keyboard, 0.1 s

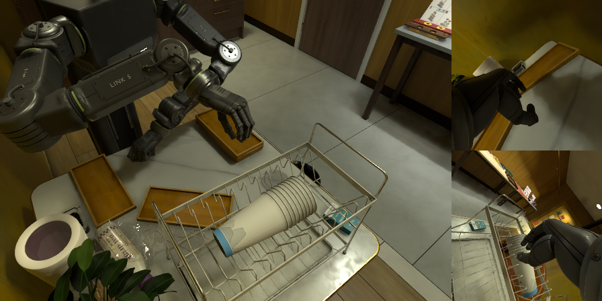R 26 412 454, 24 92 -32, 90 -33 -27, 14, tips 13 26 105, 18 52 106, 3 52 105, -11 53 102, -23 55 91. L -285 707 650, -20 97 -17, 70 26 66, 18, tips 14 -18 91, 14 -61 92, 6 -37 62, -8 -34 55, -18 -33 50. Base. Camera 1509, 0 71 70, 100 0 0

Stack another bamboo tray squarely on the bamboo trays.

R> x1 L> a22 f2 s13
